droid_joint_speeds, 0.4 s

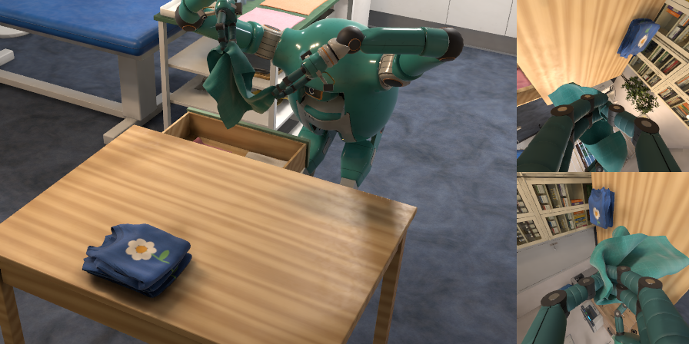R joints 145 67 -54 87 -95 83 47, 631 -112 1186, 73 36 -58, -62 0 -79, 0, tips 0 -6 143, 12 7 145, -12 7 145. L joints 169 72 -110 95 -56 39 49, 629 51 1093, 55 -62 -56, 80 18 57, 0, tips 0 4 146, 12 -1 146, -12 -4 147. Torso joints 271. Base. Camera 2224 766 1978, -75 -36 -55, -45 89 2

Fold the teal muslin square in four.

[0.00, 0.00, 0.00, 0.00, 0.00, 0.00, 0.00, 1.00, 0.000, 0.000, 0.000, 0.000, 0.000, 0.000, 0.000, 0.000, 0.000, 0.00, 0.00, 0.00, 0.00, 0.00, 0.00, 0.00, 1.00, 0.000, 0.000, 0.000, 0.000, 0.000, 0.000, 0.000, 0.000, 0.000, 0.000, 0.000, 0.000, 0.000]
